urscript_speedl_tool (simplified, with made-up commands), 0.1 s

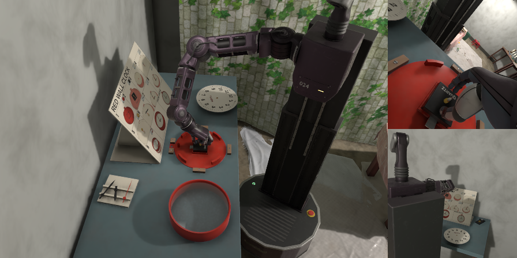R 40 1052 946, 0 100 1, 100 0 -7, 37, tips 13 17 104, 19 67 105, 5 66 105, -8 34 54, -18 33 49. Base. Camera 1092, 1 72 70, 100 -1 0

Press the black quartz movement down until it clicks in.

speedl(in_tool([0.000, 0.000, 0.000, 0.00, 0.00, 0.00]), a=5)
rq_move(178)
set_thumb([0.011, 0.148, -0.031])
set_index([-0.002, -0.051, -0.010])
set_middle([0.000, -0.054, -0.015])
set_ring([-0.010, 0.000, -0.020])
set_little([-0.001, 0.010, -0.017])
set_base([0.000, 0.000, 0.00])
